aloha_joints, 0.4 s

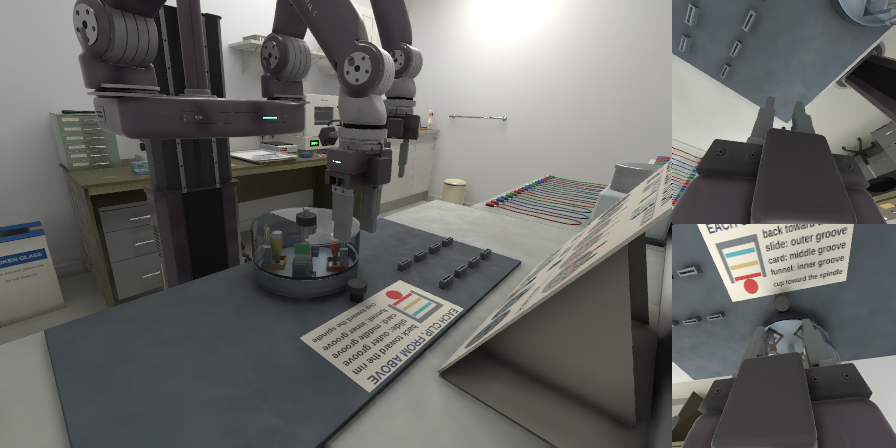R joints -20 48 25 68 0 40 21, 507 -22 952, -1 0 -100, 0 -100 0, 50. L joints 8 18 38 102 1 23 -72, 394 234 997, 0 -1 -100, -89 -46 0, 28. Torso joints 823. Base. Camera 815 -388 1129, -65 68 -34, 71 70 3
[0.137, 0.307, 0.669, 1.773, 0.017, 0.394, -1.248, 0.30, -0.357, 0.841, 0.435, 1.184, 0.000, 0.694, 0.362, 0.54, 0.823, 0.000, 0.000, 0.000]

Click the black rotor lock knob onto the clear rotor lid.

[0.137, 0.306, 0.669, 1.774, 0.018, 0.394, -1.250, 0.30, -0.350, 1.030, 0.425, 1.052, -0.005, 0.635, 0.359, 0.54, 0.823, 0.000, 0.000, 0.000]
